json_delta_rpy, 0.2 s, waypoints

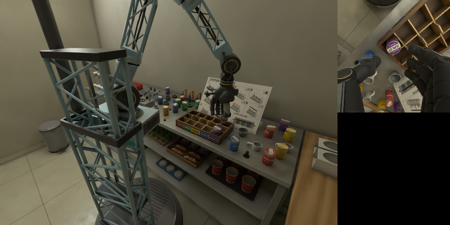R 332 -408 963, 8 4 -100, 85 51 8, 56, tips 0 -40 176, 30 38 178, 0 39 178, -30 38 178. Base. Camera -435 -510 1367, 78 43 -46, 47 -88 -3

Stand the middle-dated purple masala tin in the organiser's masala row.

{"arm": {"position": {"x": -2.1, "y": -61.7, "z": 69.5}, "rotation": {"roll": 1.1, "pitch": 0.8, "yaw": -9.1}, "thumb": {"thumb_x": 0.0, "thumb_y": -0.1, "thumb_z": 0.0}, "index": {"index_x": 0.0, "index_y": -0.1, "index_z": 0.1}, "middle": {"middle_x": 0.0, "middle_y": -0.1, "middle_z": -0.1}, "ring": {"ring_x": 0.0, "ring_y": 0.1, "ring_z": -0.1}}}
